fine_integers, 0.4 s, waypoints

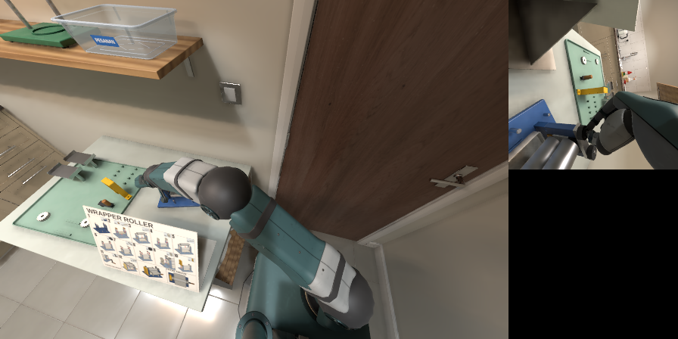R 317 706 164, 52 16 -84, -29 96 1, 0, tips 10 44 119, 17 56 123, 6 44 71. Base. Camera 11 190 804, 59 13 -80, 21 -98 0
31704,70642,16372,-3691,25438,1189,0,1000,4411,11929,1721,5605,12312,648,4398,7060,0,0,0

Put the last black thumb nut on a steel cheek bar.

31939,70233,15872,429,28830,39,0,1684,5221,11578,1929,3938,11559,649,4403,6657,-11,0,5
